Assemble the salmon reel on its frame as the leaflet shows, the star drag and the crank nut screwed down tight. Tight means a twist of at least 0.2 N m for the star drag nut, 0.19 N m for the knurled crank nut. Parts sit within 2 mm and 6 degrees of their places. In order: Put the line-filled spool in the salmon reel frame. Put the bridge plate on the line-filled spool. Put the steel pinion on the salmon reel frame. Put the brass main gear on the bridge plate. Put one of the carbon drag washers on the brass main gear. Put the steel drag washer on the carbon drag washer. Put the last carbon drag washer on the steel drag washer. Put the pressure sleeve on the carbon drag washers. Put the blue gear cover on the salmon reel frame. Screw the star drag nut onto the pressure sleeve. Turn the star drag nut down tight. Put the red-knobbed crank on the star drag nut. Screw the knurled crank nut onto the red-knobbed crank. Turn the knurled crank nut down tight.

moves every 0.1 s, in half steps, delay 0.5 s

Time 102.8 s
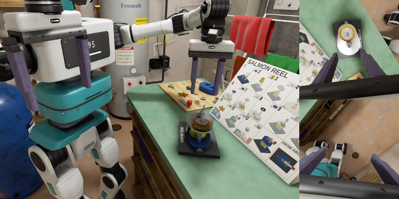C527 R454550349501600500448501414128e381482328 L549572405500600499401501513064e537523478

L513526605
L513528605
L511530605
L511532605
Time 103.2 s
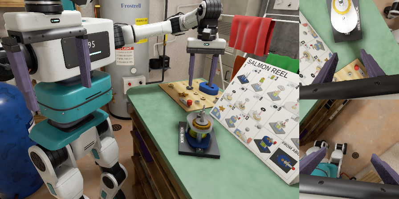C527 R454550349501600500448501414128e381481328 L552574426500600499401501513064e535526501

L511532603
L511532603
L513532605
L513530605
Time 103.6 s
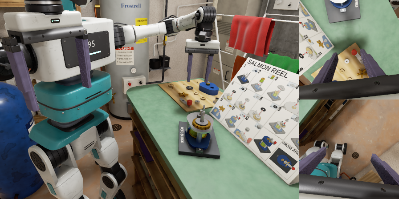C527 R454550349501600500448501414128e381481328 L555580453500600499401500513064e527531521

L511530605
L511532603
L513532603
L511536596e457508528
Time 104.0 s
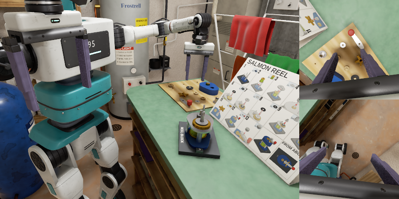C527 R454550349501600500448501414128e381481328 L557587476500600499401500513064e515536536

L508542579e466508520
L506542554e478504513
L504534524e490500506
L500522506e497500503
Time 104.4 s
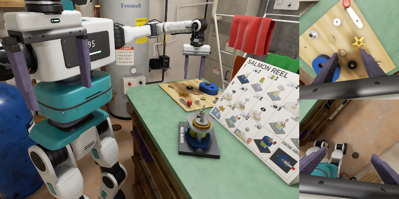C527 R454550349501600500448501414128e381481328 L560594499500600499401500513064e502538546

L500510500e500500500
Le500500500
hold
hold
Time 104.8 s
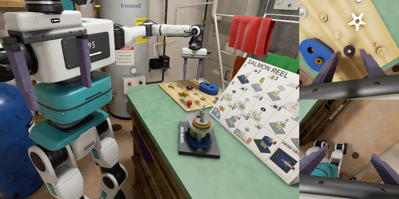C527 R454550349501600500448501414128e381482328 L562602515500600499401500513064e495539551

L500508500500500500494
L500520500
L500534500
L501540498
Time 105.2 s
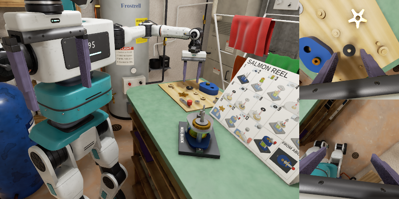C527 R454550349501600500448501414128e381482328 L562606517500600500401500513064e495539551

L500536500
L500526500
hold
hold
L500500500
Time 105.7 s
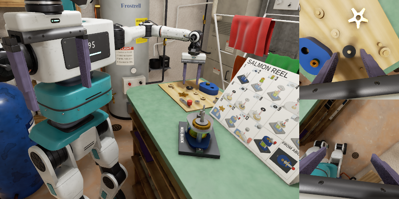C527 R454550349501600500448501414128e381482328 L562609517500600500401500513064e495539551

hold
L500500500500500500471
hold
hold
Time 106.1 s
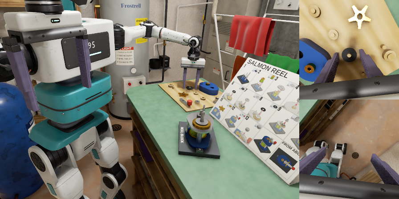C527 R454550349501600500448501414128e381482328 L562616517500600500401500513058e495539550

hold
hold
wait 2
L500490500
L500474500
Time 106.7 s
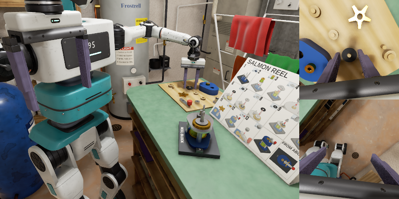C527 R454550349501600500448501414128e381482328 L562616517500600500401500513043e495539550

L499452498
L499434489
L496428468
L494432446
L491444425
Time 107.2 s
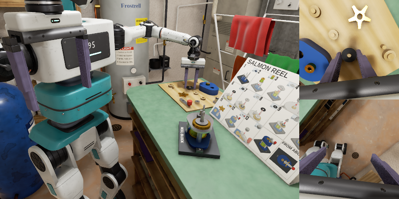C527 R454550349501600500448501414128e381482328 L562615517500600500401500513042e495539551

L489458410
L489468402
L490470400e551492464
Re501496498 L489470402e553484458
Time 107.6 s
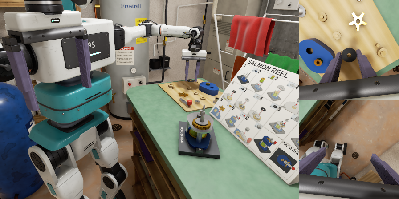C527 R454550349501600500448501414128e381482328 L561602513500600499401500513042e496538550

L489468402
L489468402
L488470401
L488468401
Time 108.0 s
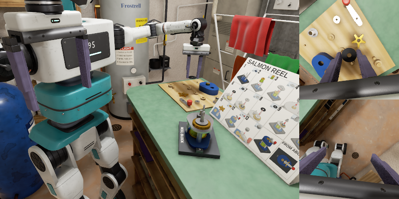C527 R454550349501600500448500414128e381482328 L559592495500600500401500513042e505538545

L489468402
L490470400e545476425
L490472400e540474422
L490474400e535476418
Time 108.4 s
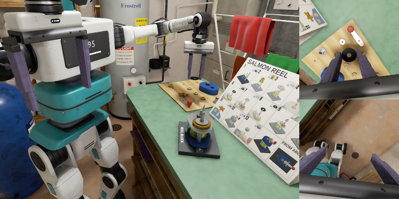C527 R454550349500600500448500414128e381481328 L557586476500600500401500513042e517535534

L488478399e529476415
L488480399
L489484397
L489488397
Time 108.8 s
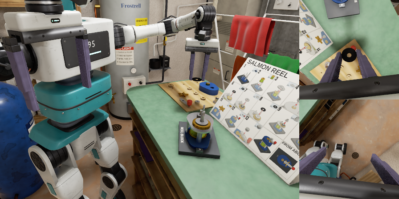C527 R454550349501600500448500414128e381481328 L555579454500600500401500513042e528531519

L489490397
L489492397
L489496397
L490500408
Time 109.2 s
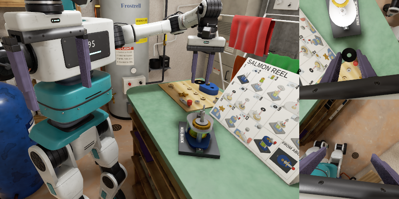C527 R454550349501600500448500414128e381481328 L552573432500600500401500513042e535525499

L491504425
L496514455
L499520481
L501514496
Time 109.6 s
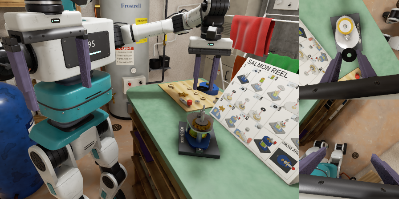C527 R454550349501600500448500414128e381481328 L549570406499600500401499513042e537522478

hold
hold
hold
L500510500
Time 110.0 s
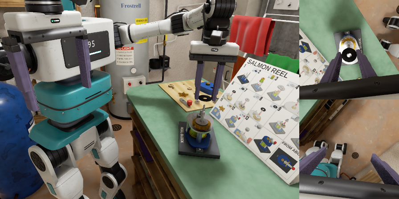C527 R454550349501600500448500414128e381481328 L547572390500600500401500513042e534522462

L500522500
L500530500
L500532500
L500528500
